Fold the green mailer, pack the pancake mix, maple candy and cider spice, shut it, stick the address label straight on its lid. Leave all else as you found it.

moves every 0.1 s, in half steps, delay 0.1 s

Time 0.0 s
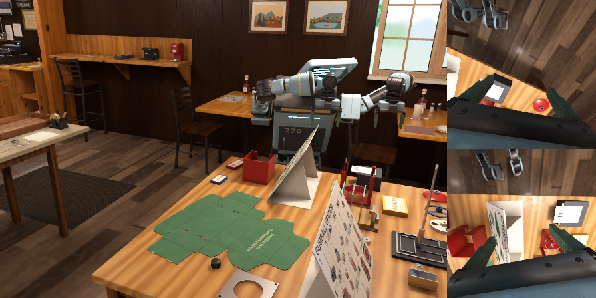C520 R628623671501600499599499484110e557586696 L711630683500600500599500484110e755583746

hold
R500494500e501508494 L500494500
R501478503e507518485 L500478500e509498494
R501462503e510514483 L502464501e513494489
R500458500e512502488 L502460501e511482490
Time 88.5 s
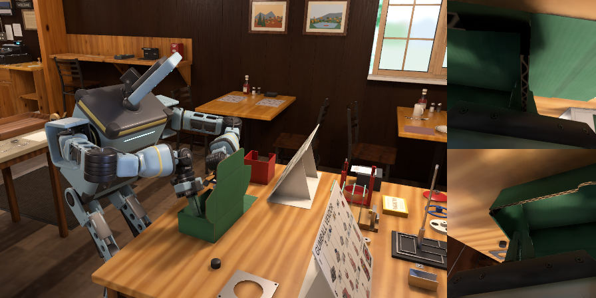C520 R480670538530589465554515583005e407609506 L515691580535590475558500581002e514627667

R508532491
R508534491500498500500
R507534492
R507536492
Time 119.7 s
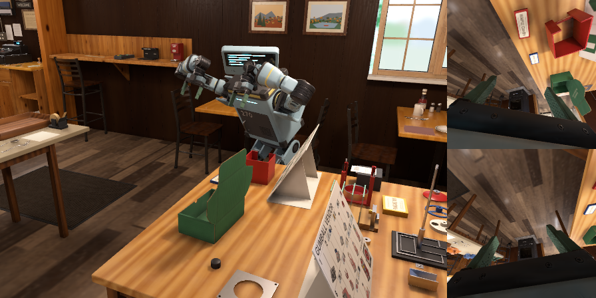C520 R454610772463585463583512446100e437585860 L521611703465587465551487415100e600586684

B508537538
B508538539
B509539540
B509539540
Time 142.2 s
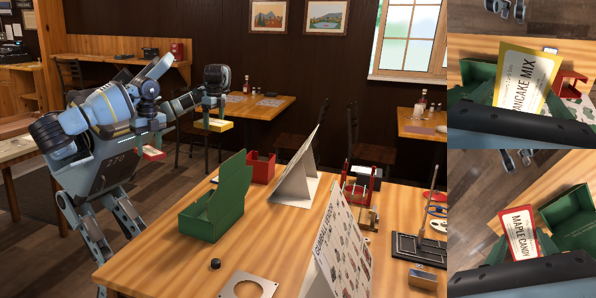C520 R440608530500600500576500565057e378581496 L493610613500600500556500583094e496581685

hold
L500526465500526500500
L501554428500552500500
L502568412500562500500
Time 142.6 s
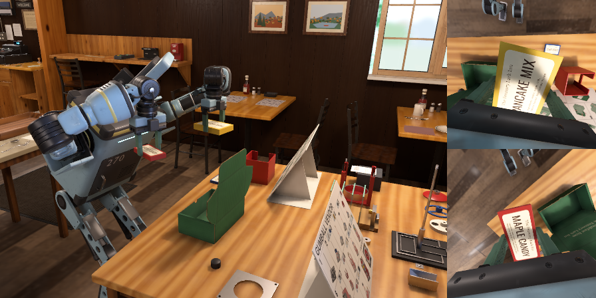C520 R440608530500600500576500565057e378581496 L493612610500600500562501579094e497582683

L503566415500564500500
L502564417500564500500e507528427
L502564417498562499500e503528427
L501564414498562499500e498530426
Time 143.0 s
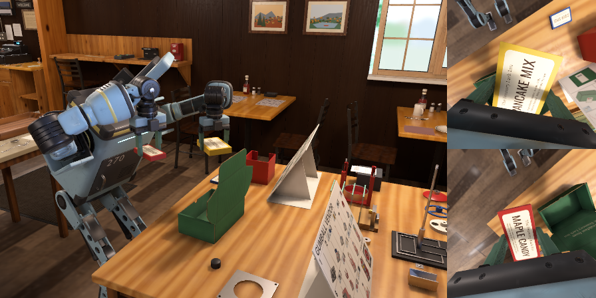C520 R440608530500600500576500565057e378581496 L494629589499600500593501536094e500589666

L503566415498564499500
L503566415498564499500
L502566417500562500500
L502568419500560500500
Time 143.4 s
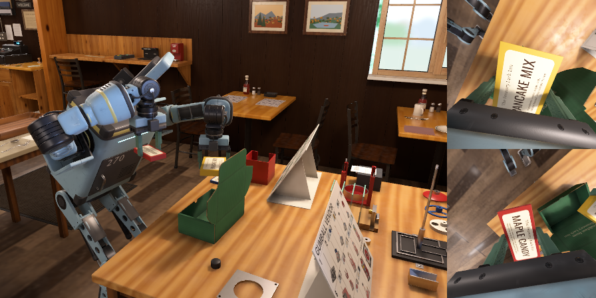C520 R441608530500600500576500565057e378581496 L494644571499600500599501489094e499597650

L501574426498554499500
L502586447498538499500e484542453
L502588471498522499500e492540474
L503556490
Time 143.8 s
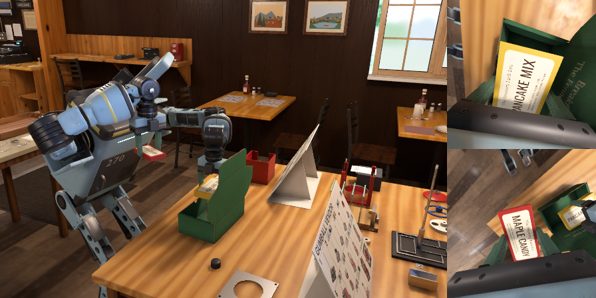C520 R440608529500600500576500565057e378581496 L494659558499600501590501457094e495607635

L501518498
hold
hold
L495520497500504500500
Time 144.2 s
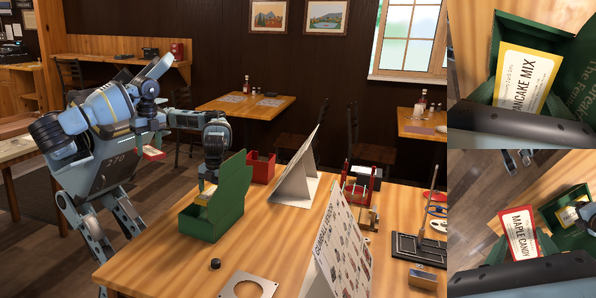C520 R440608530500600500576500565057e378581496 L494666557500600500589500454094e495610634

L489544495500508500500
L490562497
L497566498
L500570500
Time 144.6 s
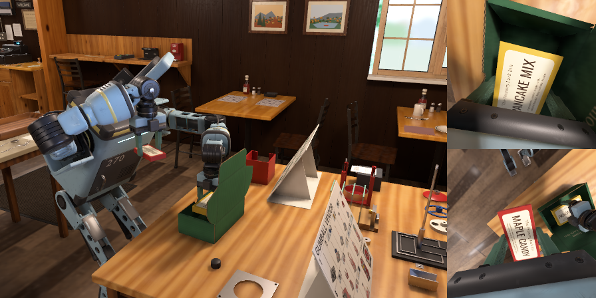C520 R440608530500600500576500565057e378581496 L492676556500600500587500451094e494615633

L502568501e498530496
L502554501
L501534498
L498520499
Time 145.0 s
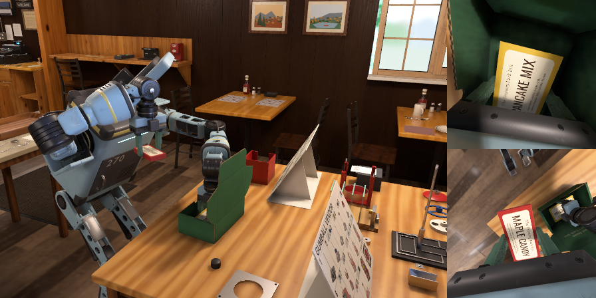C520 R441608530500600500576500565057e378582496 L493689556500600500587500451094e494622633

L500514500500500500511
hold
hold
hold
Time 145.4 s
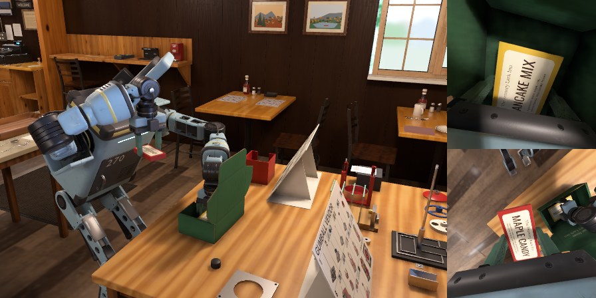C520 R440608530500600500576500565057e378581496 L493692556500600500587500451105e493624632

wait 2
L499474502
L499442502
L500412500
R503504502 L500398504501500498484e504442505
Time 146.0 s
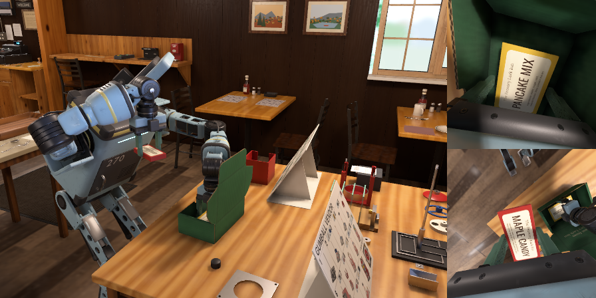C520 R441608530500600500576500565057e378582496 L492686556500600500587500451105e494621633

R529524513500494500500 L500408531e515444533
R559546526500488500500 L503430560e526458561
R572556535500486500500 L507462584e533478581
R572558535500488500500 L508484598e533490592
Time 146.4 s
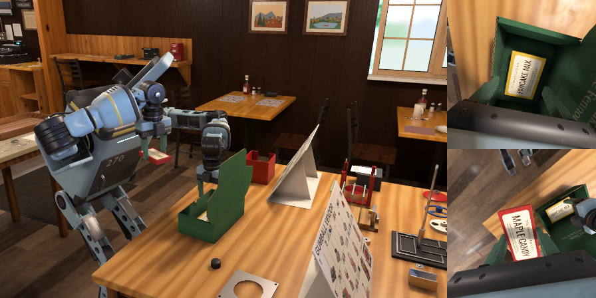C520 R447613532500600500573500568057e383583497 L493667563501600500587499451089e497610640

R571558534500488500500 L506496606e529498602
R571558534499486497500 L506496606e522498602
R571558534499486497500 L506496606e514498607
R570556531500488500500 L506496606e507500607
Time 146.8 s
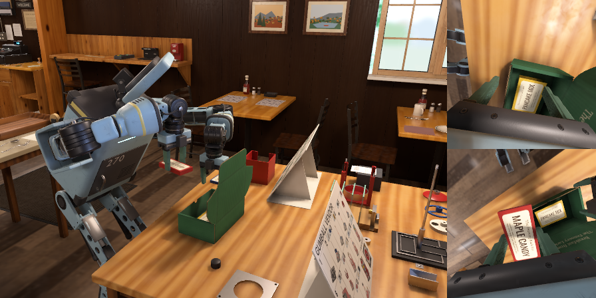C520 R461624539499600500567500574057e398588503 L494665582500600500587499451089e504609661

R572556532501488498500 L506496606e500498608
R571560534501486498500 L506500606502502501500
R571556534498486499500 L507496605
R570556531498488499500 L507494607
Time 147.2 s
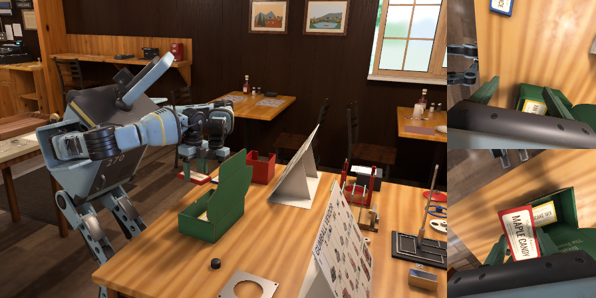C520 R478639546500600501559500581057e411594511 L495664608500600500587500450089e504609684

R567562532501488498500 L507496607
R561568527501488498500 L506496606
R541580518e531542533 L504496605
R520582510498496499500e517536518 L504496605
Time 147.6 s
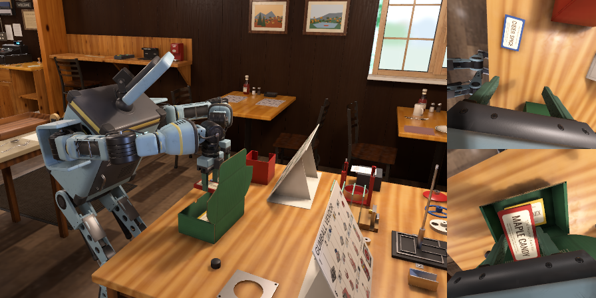C520 R491650552500600500552500585057e423602522 L497662628500600500587500450089e498611708

R507552504 L504494605
R503516499 L503496598
L502500562
hold
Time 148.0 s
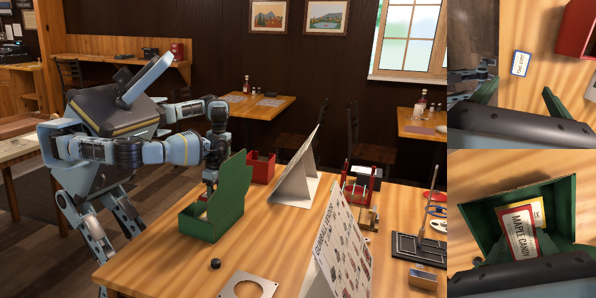C520 R496664554500600500549500587057e425607525 L498661653500600499587500450089e484612729

hold
L501500498
R499504502 L500504500
R498528503 L499534497
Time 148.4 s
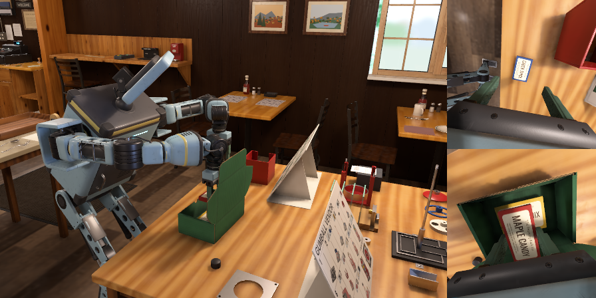C520 R496664554500600500549500587057e425607525 L498661656500600500587500450089e482613731

R496556502 L500568493
R496570500 L501582491
R497568501 L501580494
R497552501 L501578498
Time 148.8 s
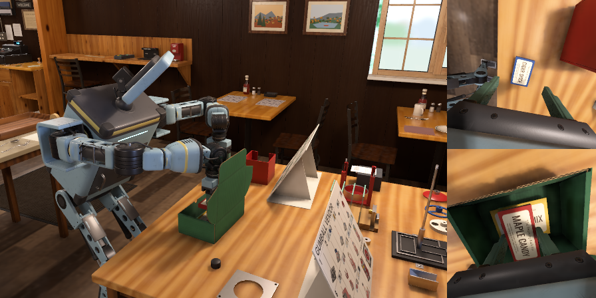C520 R495672554500600500550501587057e425613524 L498671655499600500587501450089e483615730

R499534502 L500574500
R500522500e500508500 L501556498
R500514500e500502500 L501538498e503504495
R500506500 L500524500
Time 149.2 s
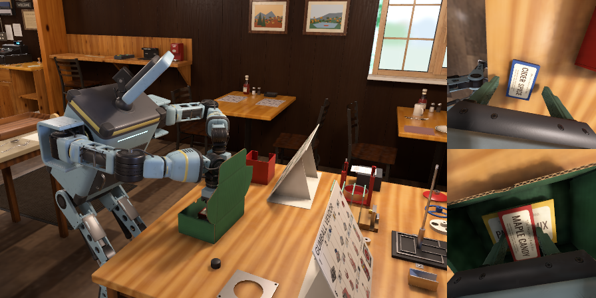C520 R495682555500600500550500587057e425618524 L498687654499600500587501450089e484619729

R500506500500500500500 L500516500
hold
hold
hold
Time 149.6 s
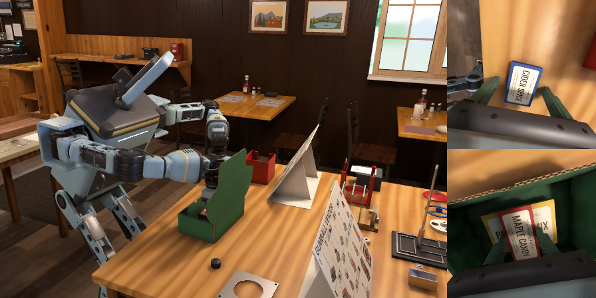C520 R495683555500600500550500587057e425618524 L498692654500600500587500450089e485620728

R500506500500500500517 L502500501501500498460
L502500501500500500460
L500500500500500500460
L500500500500500500470
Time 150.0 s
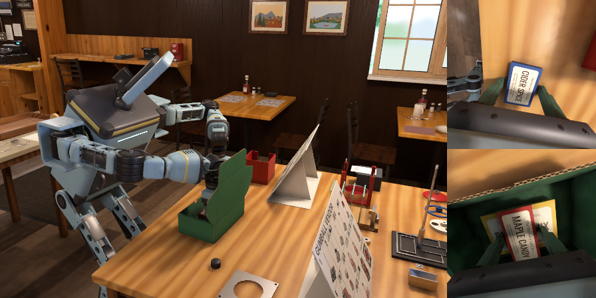C520 R495684555500600500550500587074e425618524 L498692654500600500587500450064e485620728

hold
hold
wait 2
R500472500 L500476500
R500442500500500500476 L498450499
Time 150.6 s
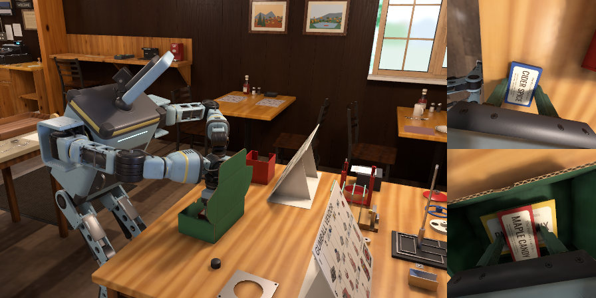C520 R495684555500600500550500587074e425618524 L498692654500600500587500450053e485620728

R498412496500498500500 L498418499
R491400488501492498500e489444484 L498394499
R479406466500480496500e471442463 L499384495e503470499
R465422446500468493500 L498390485
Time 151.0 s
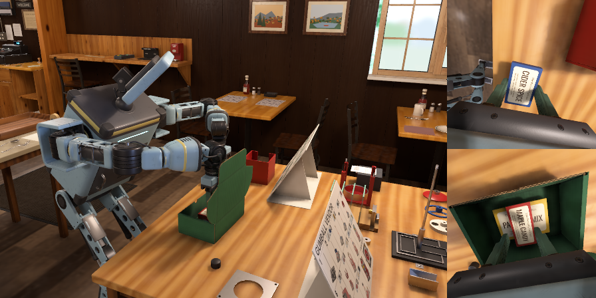C520 R494669554500600500548500588052e423609522 L498679654500600500587500450053e483616730

R458432435498462492500 L498416450
R454440430498458492500 L494450417
R457438429499458490500 L494476398
R454438430501458491500 L496490392
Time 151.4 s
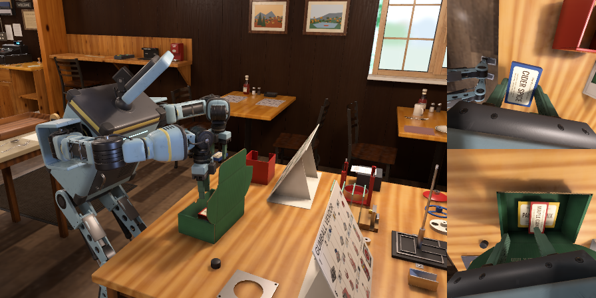C520 R485651541507600500522499598050e411601509 L497658644500600500587500450053e491611720

R453436431498458492500e432476454 L494496391e546486394
R456438431498458492500e433476459 L494498391e541486394
R462440432498454492500 L494496391e529486394
R472446434500448493500 L494496391
